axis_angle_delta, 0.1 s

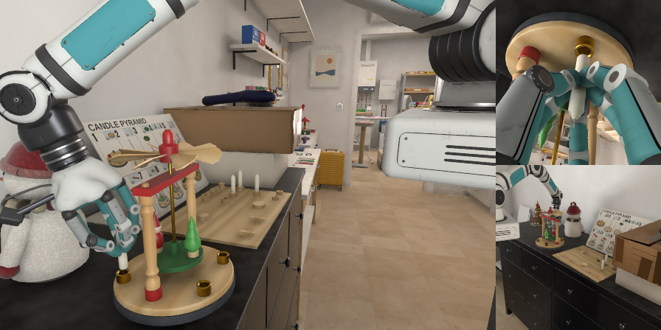R 532 351 1054, -23 -28 -93, 29 -94 21, 9, tips 0 -11 147, 12 -3 147, 8 11 147, -8 12 147, -11 -4 146. Base. Camera 113 638 1291, 50 -84 -22, -86 -52 0

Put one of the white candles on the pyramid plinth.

position: 0.1 -0.1 -0.4; rotation: 0.76 0.65 -0.03 0.7; gripper: 0.0; thumb: 0.0 1.3 -0.7; index: -1.6 0.7 -1.0; middle: -1.0 -1.7 -1.2; ring: 1.1 -1.5 -1.1; little: 1.7 0.6 -1.1
base: 0.0 0.0 0.0
